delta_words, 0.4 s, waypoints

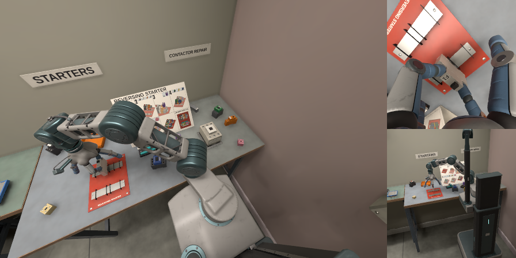R -474 610 271, 0 100 1, -42 -1 91, 38, tips 0 -27 156, 97 0 156, 0 30 157, -97 0 156. Base. Camera 697, 0 78 63, 100 0 0

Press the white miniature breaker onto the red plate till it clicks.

R down 14 near 2 tipaway 0 close 15t500525487i501500500m500461475r499500500 B500500501
